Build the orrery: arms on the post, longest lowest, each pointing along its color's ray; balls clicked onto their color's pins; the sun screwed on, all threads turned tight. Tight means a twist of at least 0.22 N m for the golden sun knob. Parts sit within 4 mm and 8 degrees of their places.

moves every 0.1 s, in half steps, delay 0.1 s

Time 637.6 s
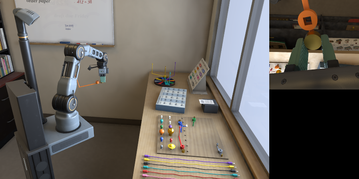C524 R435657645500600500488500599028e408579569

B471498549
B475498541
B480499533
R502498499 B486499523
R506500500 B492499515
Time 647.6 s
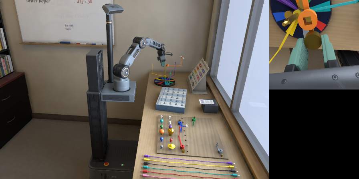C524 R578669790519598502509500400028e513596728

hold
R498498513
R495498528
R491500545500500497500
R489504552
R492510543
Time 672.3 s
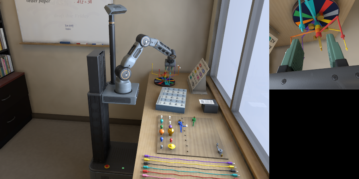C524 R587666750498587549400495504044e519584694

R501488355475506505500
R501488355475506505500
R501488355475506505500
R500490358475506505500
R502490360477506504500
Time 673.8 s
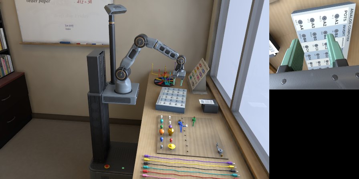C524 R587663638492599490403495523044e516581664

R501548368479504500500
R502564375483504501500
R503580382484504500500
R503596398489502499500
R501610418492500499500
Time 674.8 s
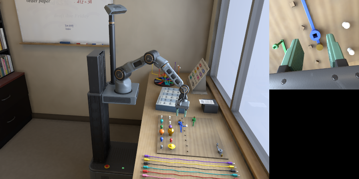C524 R588706590491595470404500529044e535607640

R500516500
hold
hold
R500500500
R500510500
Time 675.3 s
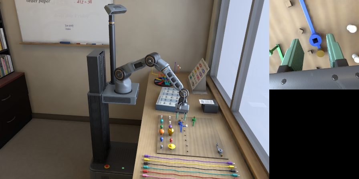C524 R588711589491595470404500529044e536610639

R498526501
R497536500
R500536500
R500526500
hold
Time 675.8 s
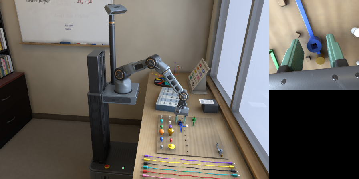C524 R588719590491595470404500529044e538614638

hold
R500498500500500500460
R500500500500500500460
R500500500500500500460
hold
R500500500500500500460
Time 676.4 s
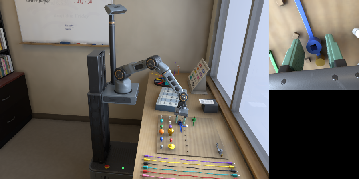C524 R588719590491595470404500529037e538615638

R500500500500500500467
hold
hold
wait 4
R500484500
R501464504
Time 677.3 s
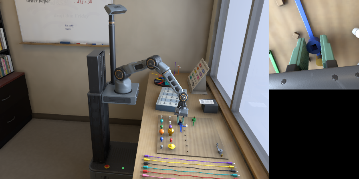C524 R587719590491595470404500529024e538615638

R504446523
R506436550501496502500
R510436583504488505500
R511442606505480506500
R514450619509470508500
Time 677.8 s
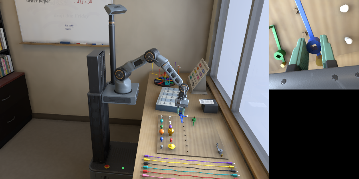C524 R589704603491595471403498523024e535604645

R515456626515458511500
R516462630517444514500
R516466628517436514500
R516468630519430513500
R515470632520428512500
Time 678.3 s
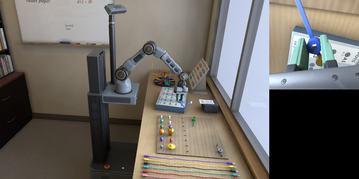C524 R593693636493598479404488475024e531593661

R515472632521428509500
R515472632519426507500
R512472632518426506500
R509472631519426504500
R507470635518424503500
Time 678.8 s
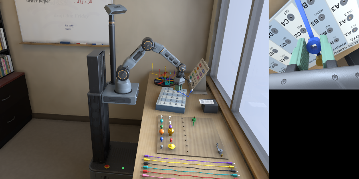C524 R596685671495600492442491419024e528588674

R506470634518426500500
R504470635517426499500
R502472632517426496500
R499470635518424493500
R496470634516426491500
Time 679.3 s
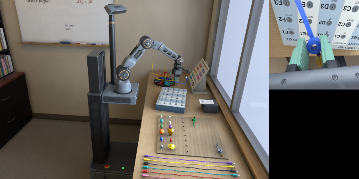C524 R597677707498600505506505400024e525587685

R495470633516426491500
R493470631515426490500
R493470631515426487500
R491470631516428484500
R488472631514428483500
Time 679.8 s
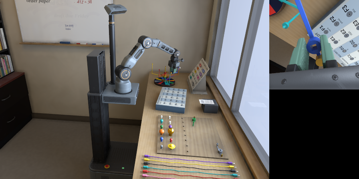C524 R595669742500598518568513428024e524589697

R486472632513430481500
R486474632513436481500
R487478634511446482500
R486484632508458485500
R486492632507468489500
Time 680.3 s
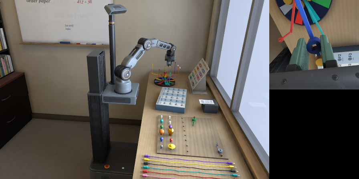C524 R591662777502596528598504478024e524595710

R488506615505480493500
R492520593503490495500
R496528561503496497500
R499530530
R501520510
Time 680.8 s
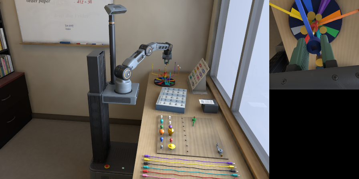C524 R588666801502595531600500492024e527612725

hold
R500500500
hold
hold
hold
R500500497
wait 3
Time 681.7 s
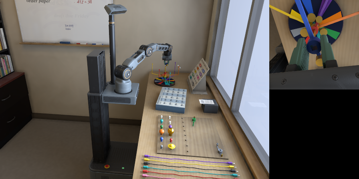C524 R588668802503595532600500492024e528614725

R495502504
R492506506
R492512506
R495516504501498502500
R498524501
R500528500
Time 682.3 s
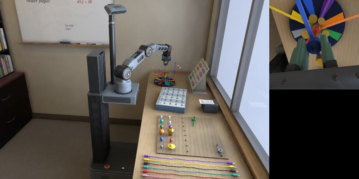C524 R587670803502595532600500492024e527615726

R500524500
R500518500
R500516500
R500516500
R500522500
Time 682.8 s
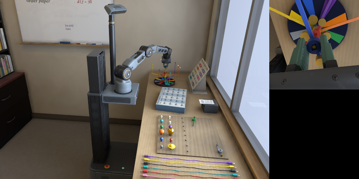C524 R587676803502595532600501493024e528616727

R500532500
R500542500
R500546500
R500538500
R500524500
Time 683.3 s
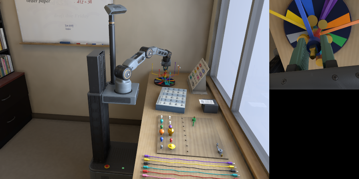C524 R587686803502595532600501493024e529619727

R500510500
hold
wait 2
R500500500500500500513
hold
hold
